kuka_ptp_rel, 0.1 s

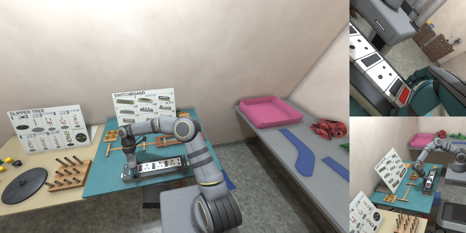R joints -6 58 54 83 -14 81 -123, 310 304 60, 0 2 -100, -100 0 0, 55, tips 13 6 105, 18 73 105, 3 73 105. Torso joints 518. Base. Head -10 44. Camera 21 145 695, 71 -13 -69, -17 -98 0

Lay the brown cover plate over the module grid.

PTP_REL {A1 0.20, A2 -0.54, A3 0.33, A4 -0.16, A5 0.30, A6 0.65, A7 0.10}
GRIP(54.7)
